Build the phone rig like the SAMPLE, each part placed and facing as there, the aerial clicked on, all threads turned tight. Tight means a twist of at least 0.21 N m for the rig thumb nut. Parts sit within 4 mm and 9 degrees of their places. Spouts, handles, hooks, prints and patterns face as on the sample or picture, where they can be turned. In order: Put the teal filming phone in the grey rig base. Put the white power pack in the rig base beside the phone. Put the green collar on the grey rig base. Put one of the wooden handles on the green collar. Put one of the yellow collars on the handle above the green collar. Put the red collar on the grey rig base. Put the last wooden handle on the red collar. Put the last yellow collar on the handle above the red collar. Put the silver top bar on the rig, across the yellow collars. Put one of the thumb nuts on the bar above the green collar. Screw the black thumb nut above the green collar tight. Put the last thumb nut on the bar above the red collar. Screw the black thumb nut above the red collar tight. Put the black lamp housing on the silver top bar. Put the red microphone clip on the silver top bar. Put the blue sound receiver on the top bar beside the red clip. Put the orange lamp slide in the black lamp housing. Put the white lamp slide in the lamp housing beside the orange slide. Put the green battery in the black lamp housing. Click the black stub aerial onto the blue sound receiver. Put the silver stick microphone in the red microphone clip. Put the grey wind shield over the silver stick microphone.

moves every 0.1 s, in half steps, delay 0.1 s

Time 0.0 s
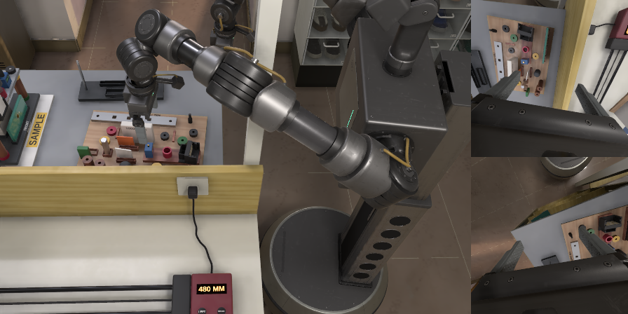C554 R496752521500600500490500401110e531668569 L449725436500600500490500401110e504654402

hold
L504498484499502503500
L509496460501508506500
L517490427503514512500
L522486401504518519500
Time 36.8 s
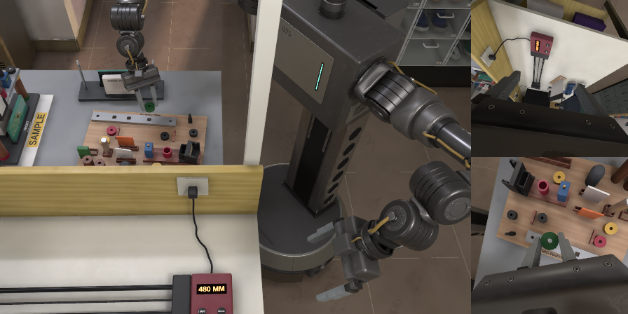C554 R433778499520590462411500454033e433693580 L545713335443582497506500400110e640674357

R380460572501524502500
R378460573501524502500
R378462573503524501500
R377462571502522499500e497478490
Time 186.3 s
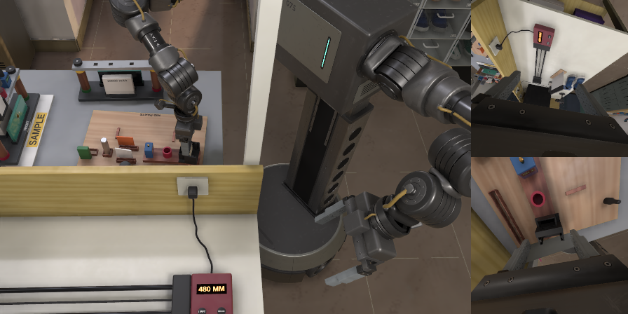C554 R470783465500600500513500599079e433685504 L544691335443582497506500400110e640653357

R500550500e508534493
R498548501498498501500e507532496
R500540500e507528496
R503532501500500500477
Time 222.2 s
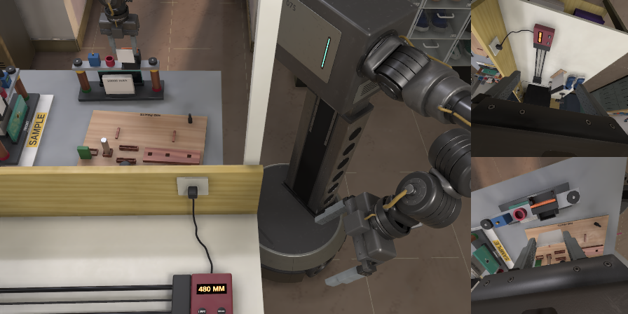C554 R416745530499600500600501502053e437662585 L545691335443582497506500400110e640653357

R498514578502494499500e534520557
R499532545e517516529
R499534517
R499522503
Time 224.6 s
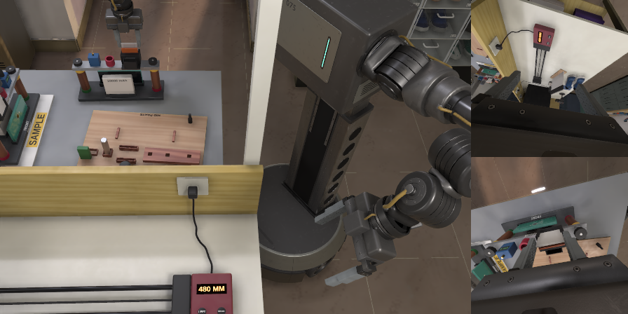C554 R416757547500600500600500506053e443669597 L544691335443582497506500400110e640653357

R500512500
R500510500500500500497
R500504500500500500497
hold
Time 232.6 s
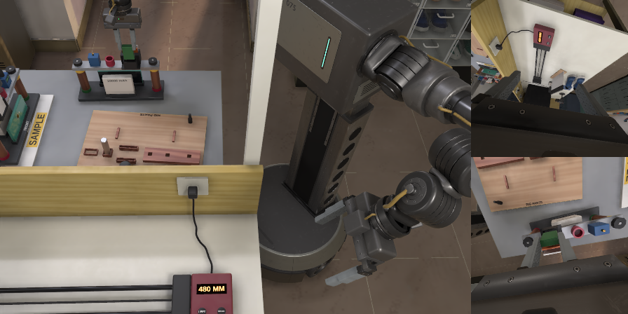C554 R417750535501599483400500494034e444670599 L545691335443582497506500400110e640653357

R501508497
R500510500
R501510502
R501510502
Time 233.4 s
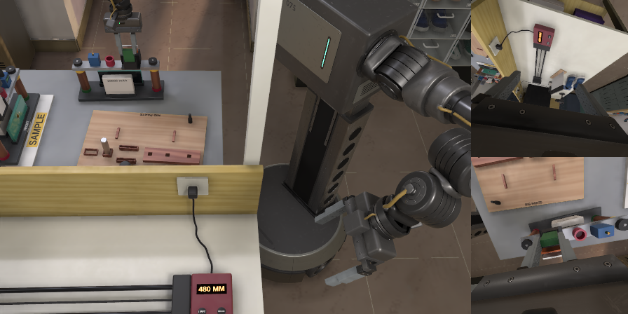C554 R417754535502599483400501494034e444671598 L544691335443582497506500400110e640653357

R500510500
R500512500
R500512500
R500510500
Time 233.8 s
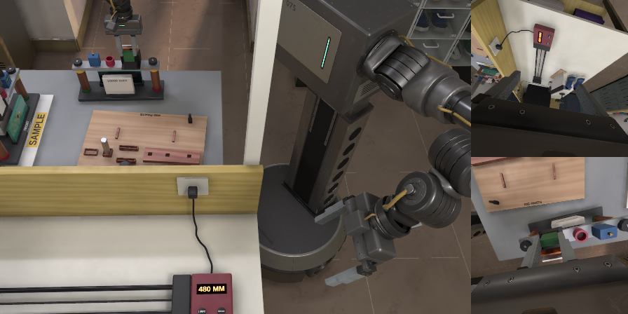C554 R417756535502599483400501494034e443672598 L544691335443582497506500400110e640653357

R500510500
R500510500
hold
hold
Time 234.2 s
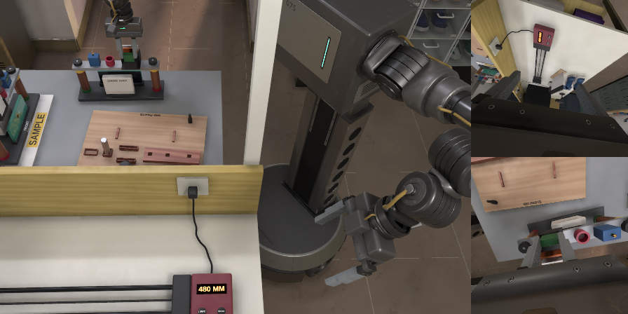C554 R417759535502599483400501494034e443672598 L544691335443582497506500400110e640653357

hold
hold
hold
hold
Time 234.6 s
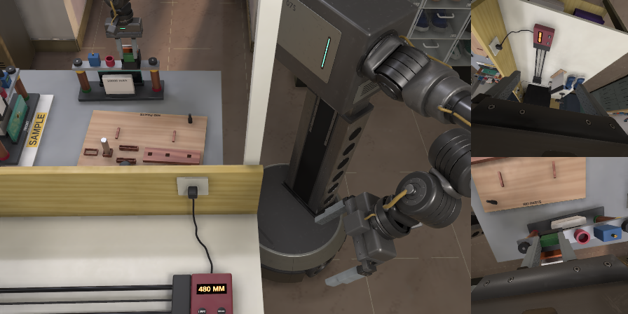C554 R417759535501598483400500494034e443672598 L544691335443582497506500400110e640653357

hold
hold
hold
hold
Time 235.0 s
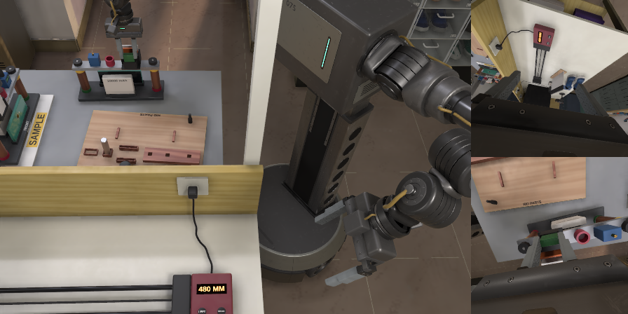C554 R417759535501598483400500494034e443672598 L544691335443582497506500400110e640653357

hold
hold
hold
R500502500500498500511
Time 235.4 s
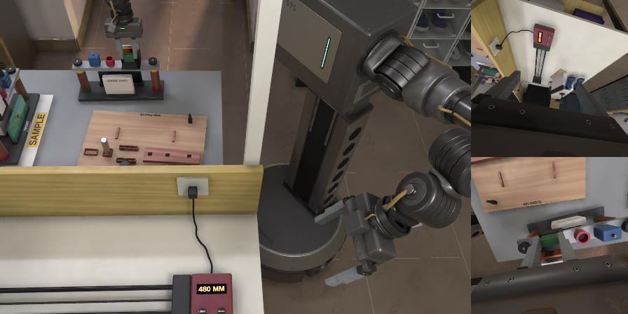C554 R417759535501598483400500494034e443672598 L544691335443582497506500400110e640653357

hold
hold
R500500500
R500492500
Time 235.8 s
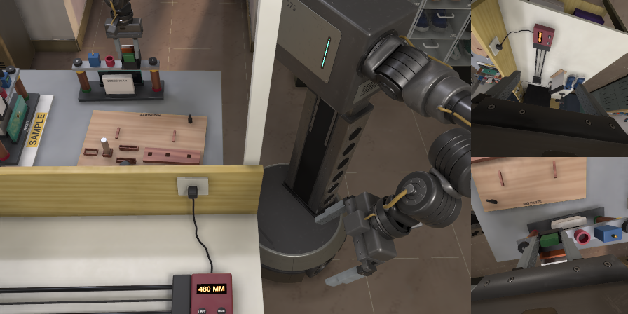C554 R417759535502598483400500493045e443672598 L545691335443582497506500400110e640653357

R502470499
R507454496501502502500
R523454488503506501500
R546470475504512500487
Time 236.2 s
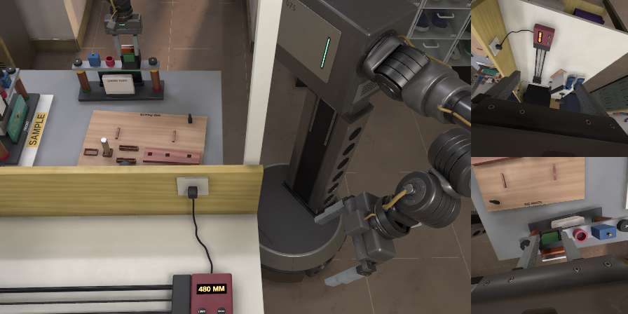C554 R417754534501599483400500494045e444671598 L544691335443582497506500400110e640653357

R570498458507518500500
R588526448509522499500
R598546442509522499500
R601556442511524498500
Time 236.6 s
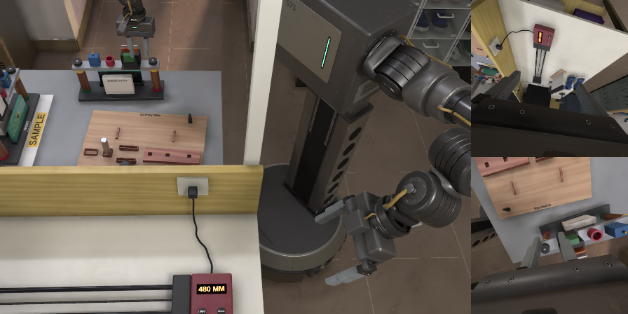C554 R430753527499599487400499505032e440669593 L545691335443582497506500400110e640653357

R599560443508524498500
R597564444508524498500e447512360
R594568446508522498500
R587574451507522496500
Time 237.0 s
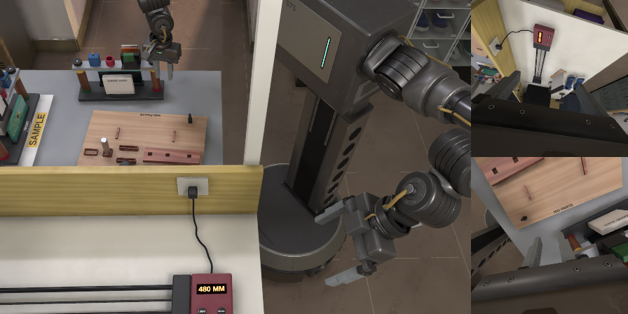C554 R450765515498600494402499521032e429670570 L544691335443582497506500400110e640653357

R578582456507520496500
R561580466505516497500
R537566480
R516548493500504500500
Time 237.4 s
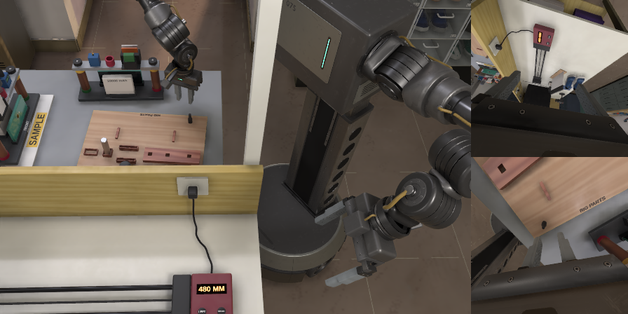C554 R465781506500600500406500534032e425682541 L545692335443582497506500400110e640653357

R503524498500502500500
hold
hold
hold
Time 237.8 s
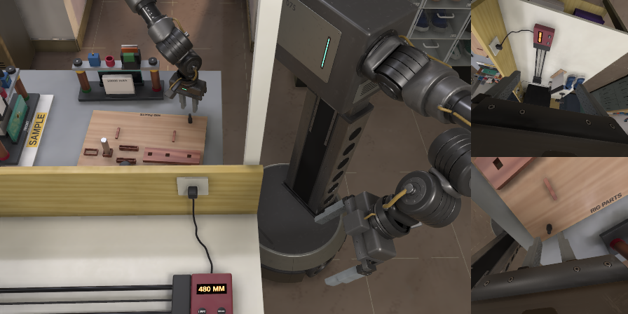C554 R468787505500600500407500536032e425688538 L544691335443582497506500400110e640653357

hold
R500524500
R500548500
R501564502e507546500
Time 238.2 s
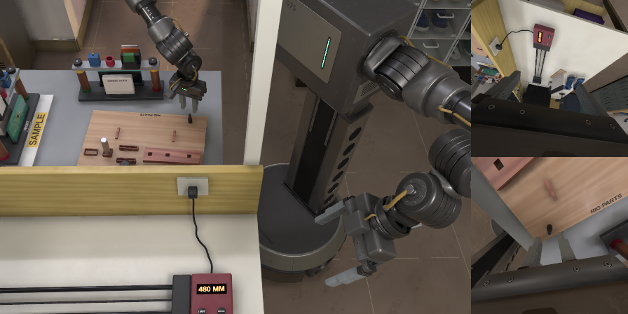C554 R467788504500600500407500536032e425689538 L545691335443582497506500400110e640653357

R500562500
R500550500
R500536500500500500475
R500518500
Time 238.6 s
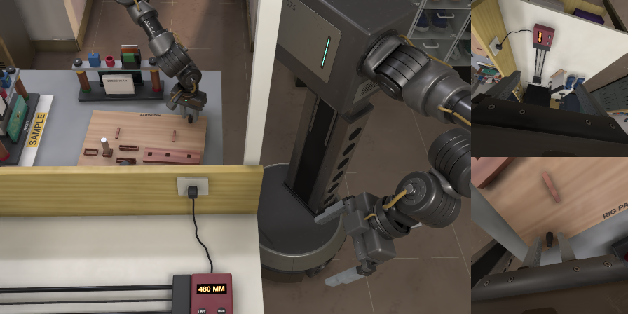C554 R468801505500600500406500535032e427698538 L544691335443582497506500400110e640652357

hold
hold
R498496501
R498480501
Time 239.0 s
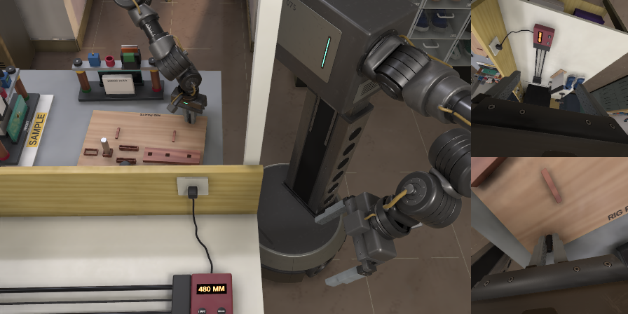C554 R468803505500600500407500535014e427700538 L545691335443582497506500400110e640652357

R493458500
R468432501
R437414503500502500500
R405414508500504500500
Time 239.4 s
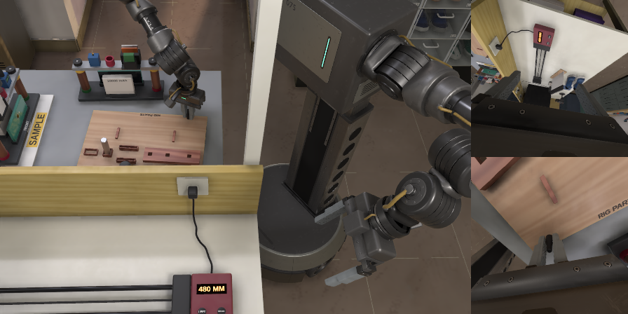C554 R465795505500600500406500535014e426694540 L544691335443582497506500400110e640652357

R385424515500504500500e500418582
R373432522
R370436528500504500500
R370440536
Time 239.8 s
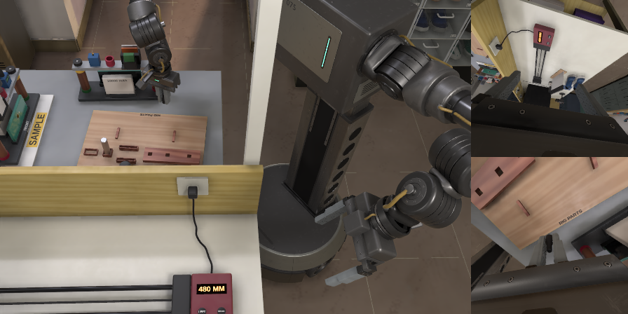C554 R443779507500600500407500538014e426678556 L544691335443582497506500400110e640652357

R374442542501504502500
R377440552501504502500
R380440560501504502500e516466542
R384442567501504502500
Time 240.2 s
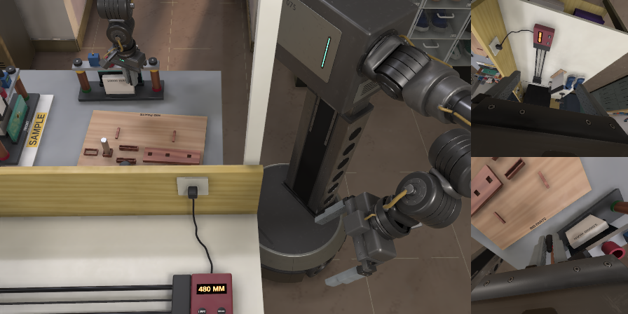C554 R418767516500600500408500540014e429670569 L544691335443582497506500400110e640652357

R387446572501504502500
R398456575
R410470572503504501500
R436492552
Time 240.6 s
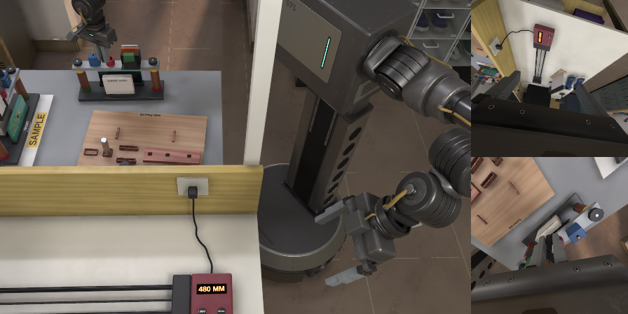C554 R395756530500600499409501542014e431666575 L545691335443582497506500400110e640653357

R463510531
R487514513
hold
hold
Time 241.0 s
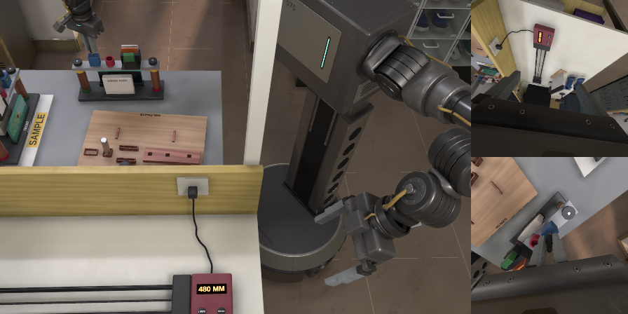C554 R386756538500600500410500544014e431666574 L544691335443582497506500400110e640653357

hold
hold
R500502500
R500504500
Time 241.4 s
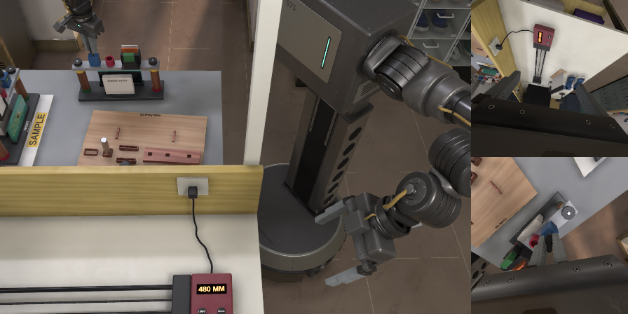C554 R386756538500600500410500544014e431666574 L544691335443582497506500400110e640653357

R500506500
R500508500
R500510500
R500510500
